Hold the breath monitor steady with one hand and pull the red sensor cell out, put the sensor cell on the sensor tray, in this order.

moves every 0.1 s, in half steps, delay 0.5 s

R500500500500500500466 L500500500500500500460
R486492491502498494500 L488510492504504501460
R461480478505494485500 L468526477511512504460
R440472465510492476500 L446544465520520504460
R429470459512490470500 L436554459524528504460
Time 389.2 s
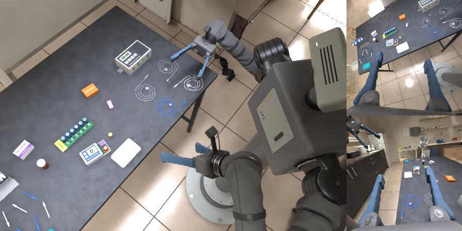C564 R530734417441507420419494559124e636771441 L522709318446573542584540538124e573692214

R427474454513490468500 L428558457528530503460
R422476449513492467500e363450587 L423558453534526505469
R420482443513494467500e359444573 L420560450540520507500
R417486438511494468500e358440558 L421564446541512510500
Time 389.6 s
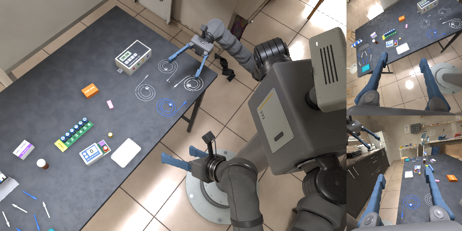C564 R524732413444514418417499556095e627770450 L517713314448570550586539534081e579699210

R416496436510496470500e366438541 L424566449543506510500
R415504433510498470500e372440524 L433568454544500513500
R415516433511502472500e377444507 L443568462544494513500
R414524435513504475500e385452491 L454566468542486512500
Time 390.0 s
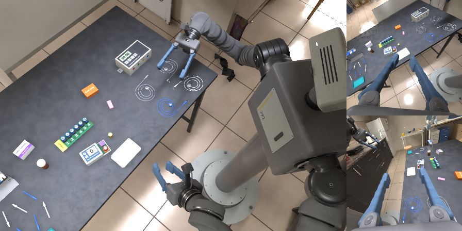C564 R510727404455532417415513551090e603761466 L504724306458556571590535526033e590714207

R414534435515504475500e390460476 L461560476539480509500
R415540433516506478500e391466461 L468554483537476508500
R414546429517506480500e395472448 L470548488536472506500
R415550425521506482500e397474436 L473546491533468503500
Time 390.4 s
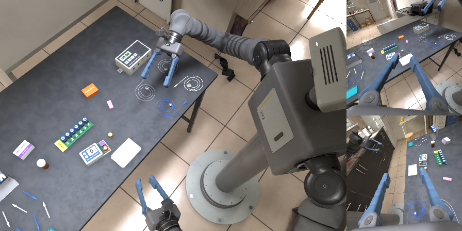C564 R495728392464546418418526550090e578750472 L491736298456532584588532534033e595730210

R416554423522506484500e401476424 L476544496528464497500
R415556421523506487500 L475544498526464492500
R417562421524506491500 L473546504525464487500
R416566423523508493500 L470552509525464483500
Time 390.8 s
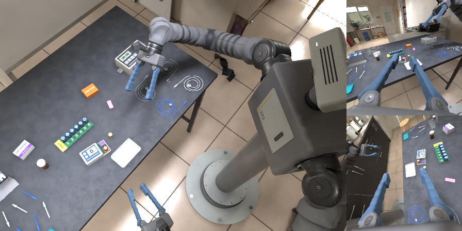C564 R479734380470558425424532556090e558743466 L484747294444509582581526552033e601747218

R419570426524508498500 L465552516523464482500
R422572430525510500500 L465550524521466482500
R426574433525510502500 L462538532520466486500
R431572435524508504500e457478416 L463526536519466487500
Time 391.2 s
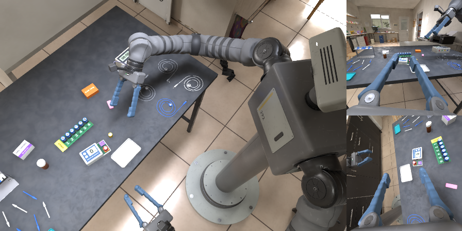C564 R464745366474571435428531563090e540738452 L479755293427498569568512572033e608758227

R436570440523508508500e461468428 L460514544518466491500
R442566447522508510500e464464437 L459510547513466492500
R448560453521508511500e469464441 L460512556506466487500
R455554457521508513500e476470441 L463518566498466480500
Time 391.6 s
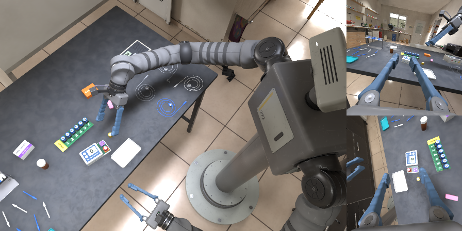C564 R449758354472581448433522571090e529734435 L473764297414498551551494586033e606762232

R467540468517506512500 L468526576491468476500
L475532587484470471500
L482534591481472468500
L490530594481472468500
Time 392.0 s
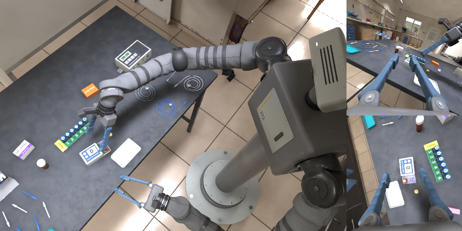C564 R438770344466586462436509576090e522727423 L465766306405499532531483593033e595761237

L498524588483470469500
L506520582486468472500
L512518576488470479500
L515520568490474486500
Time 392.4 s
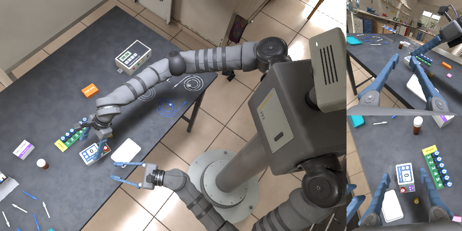C564 R433775341461587469438500578090e520725417 L460771321402516512510487599033e581763252

L512516551492480491500
hold
hold
hold
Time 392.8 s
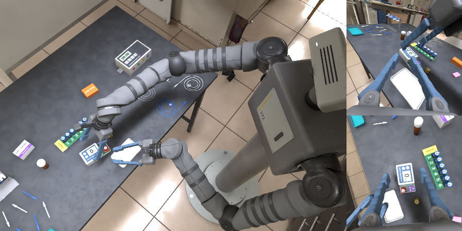C564 R434775340461587469438500578090e521725417 L460776337406533492490496599033e575766278

hold
R493526496 L493504502
R487552489e499506478 L488508504
R482572485e501510466 L481512506
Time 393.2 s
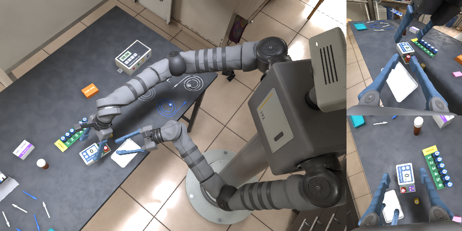C564 R434775340461587469438500578090e521725417 L462777343408536483482500598033e574767291

R480570485 L478514508
R484560486 L475514511
R487544489 L473516512
R491524495 L475516511
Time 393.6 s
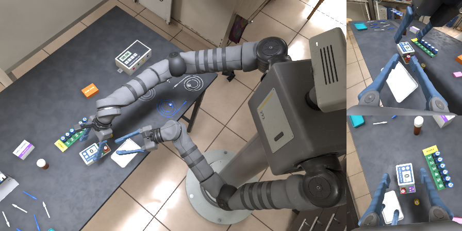C564 R433779339461587469438500578090e521726415 L461778343408536483482500598033e574766291

R495512496500502500463 L478514508
L483510507
R499502497 L487508506
L492506504
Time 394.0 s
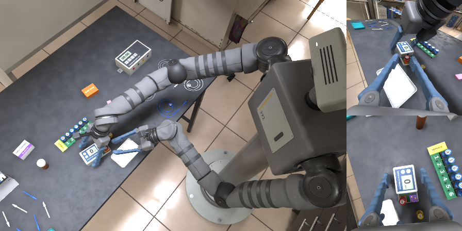C564 R429791337461587469438500578090e521728407 L456781345408536483481500598033e571764294

hold
hold
hold
hold
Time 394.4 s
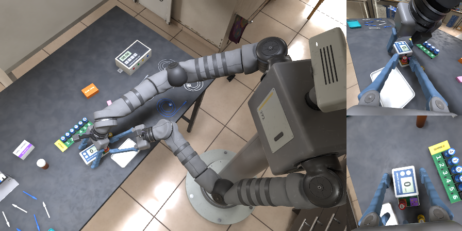C564 R429792336461587469438500579090e521729406 L453783346408536483482500598033e569762296

hold
L484508497
L470516494
L466518495
L474516495
L484510499
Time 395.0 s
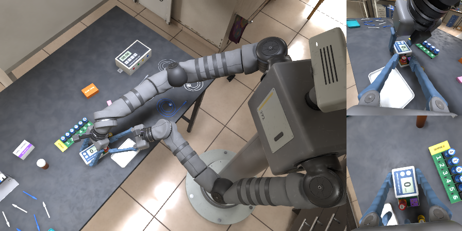C564 R429792336461587469438500579064e521729406 L452783347408536483482500598033e569761296

L490506499
hold
hold
hold
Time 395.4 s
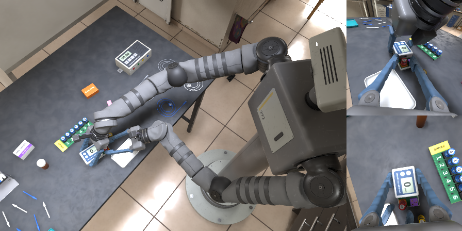C564 R429792336461587469438500579064e521729406 L447786346408536483482500598033e566759298

L501500498500500500467
hold
hold
hold
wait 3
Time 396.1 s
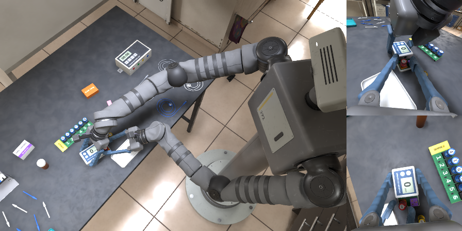C564 R429792336461587469438500579064e521729406 L446787345408536483482500598033e565758298

hold
hold
hold
R500502500 L500498500
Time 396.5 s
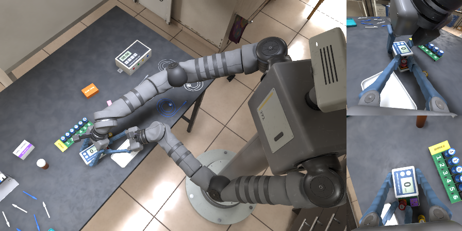C564 R429792336461587469438500579064e521729406 L446787345408536483482500598018e565758298

R500504500 L500494500
L500488500
R499506502 L500482500
L502478501
R501506503 L506480502
R501506503 L518480502
R499504502 L529482501
R496506501499498502500 L528486503
hold
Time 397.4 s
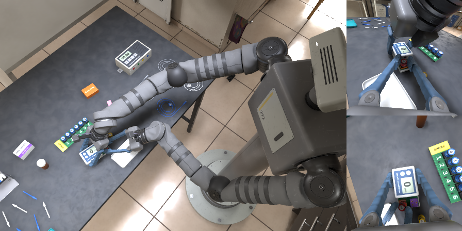C564 R429792336461587470438500579064e521728405 L446785345408536483482500598018e565758297

R496506501
hold
hold
hold
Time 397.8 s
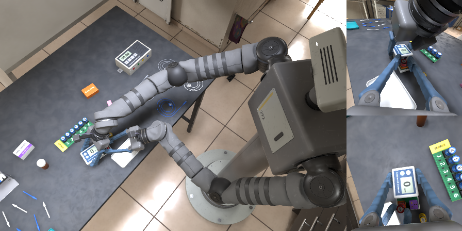C564 R429792336461587470439500579064e521729406 L448782345408536483482500598013e566760296

R500500500500500500500 L500500500
hold
hold
hold
hold
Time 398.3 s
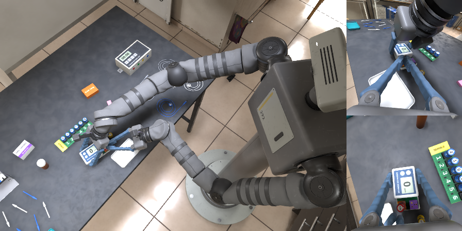C564 R429792336461586468438501578064e521729406 L450782345408536483482500598000e567760296

R500502500496500507500 L504500501500500500533
R502502501492500512500 L508502501
R503504503489500515500 L512502502
R501502503489500513516 L512502502
hold
L504500501
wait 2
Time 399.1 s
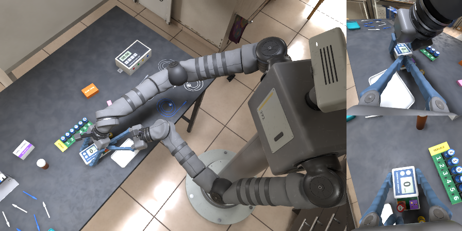C564 R429792336457583465438500578064e523733411 L451782346408536483482500598003e568761296

hold
R502500501
R505500504507500492500
R510500508514500484500 L501502503500498500500
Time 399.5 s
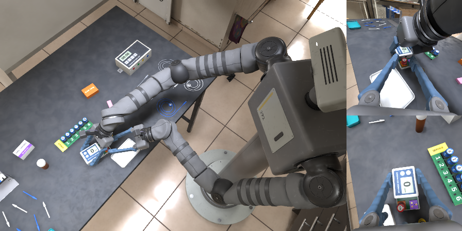C564 R429792336453579462438501578075e525735414 L452782346408536483482500598033e569762296

R514498509518500477500 L503504503500496500500
R517498512522502474500 L503506505500494500500
R517498512522502472500 L503504503
R517500512523502470500 L503504503500496500500
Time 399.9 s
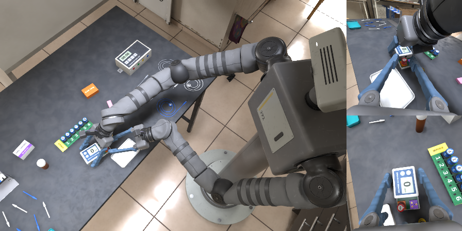C564 R429793337454581463438501578080e524734413 L452782346408536483482500598033e569762296

R517502512522502474500 L503504503500496500500
R514502509518502479500 L501504503500496500500
R510500508513500487500 L501502503
R505500504506500494500
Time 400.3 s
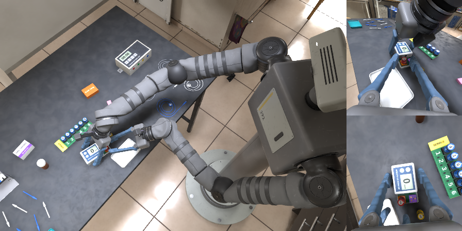C564 R432792339467591474439500579080e520726406 L453783347409536480479500598033e569761298

hold
R500500500501500498473
hold
R500500500500500500500
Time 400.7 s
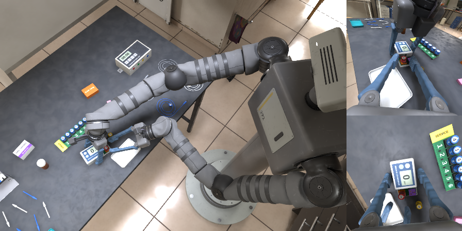C564 R434793341480597484439500579080e518719394 L453783347409536478477500597033e569761300

R500500500
hold
hold
hold
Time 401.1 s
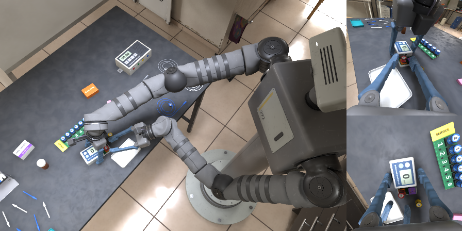C564 R435792341481597485439500579080e518718392 L453783347409536478477500597033e569761300

hold
L485508495
L471516492
L467520491
